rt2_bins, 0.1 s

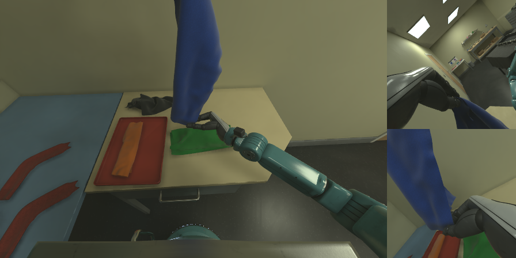R 475 11 973, 0 99 -14, 100 0 0, 0, tips 15 39 126, 22 51 126, 4 48 126. L 523 17 1392, 0 -45 -89, 0 89 -45, 0, tips 15 -37 126, 21 -50 126, 3 -51 126. Base. Head 0 52. Camera 143 0 1360, 62 0 -78, 0 -100 0

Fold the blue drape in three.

0 128 128 128 128 128 128 254 129 133 125 128 125 126 128 126 127 128 128 128 128 128 128 255 128 128 128 128 128 128 128 128 128 128 128 128 128 128
